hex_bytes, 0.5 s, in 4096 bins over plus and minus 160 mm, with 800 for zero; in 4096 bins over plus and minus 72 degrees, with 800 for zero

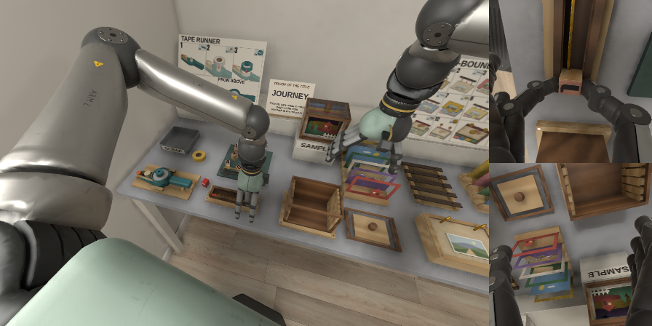R 298 357 330, 0 100 0, -91 0 41, 126, tips 0 -75 145, 23 74 147, 0 74 147, -23 74 147. L 20 565 350, 0 100 -2, 26 1 97, 18, tips 0 18 144, 23 -78 145, 0 -18 147, -23 -78 145. Base. Camera 615, 0 75 67, 100 0 0

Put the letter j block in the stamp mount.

8008008008008008000008008008008008008008008008008008008007FE803802800800800C9580087B80C8007CD7E780077B8098007CC7E6800800800
